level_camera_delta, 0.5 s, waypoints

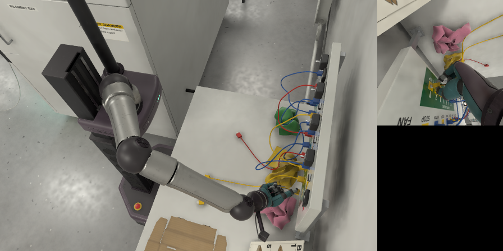R 200 1070 347, 94 8 32, -17 95 25, 0, tips 11 36 124, 17 56 126, 7 45 63, -10 43 56, -22 41 51. Base. Camera 1276, -12 85 51, 99 14 0

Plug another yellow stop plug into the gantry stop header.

R504500499500500500500t505515495i502483494m500500500r500500500l501499501 B500500500
